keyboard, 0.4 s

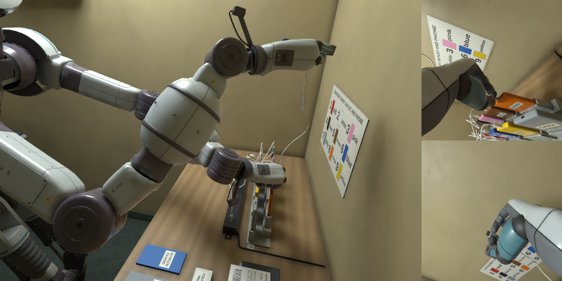R 262 56 660, 62 1 78, 78 1 -62, 2, tips 25 42 134, 27 73 135, 9 56 79. L 225 504 693, 31 74 59, -94 32 8, 0, tips 16 -48 153, 27 -66 156, 9 -56 78. Base. Camera 718, 1 44 90, 100 -2 0

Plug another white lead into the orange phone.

R> x2 L> a1 f5 s2 q1 l2 thumb 0 -1 0 index 0 1 0
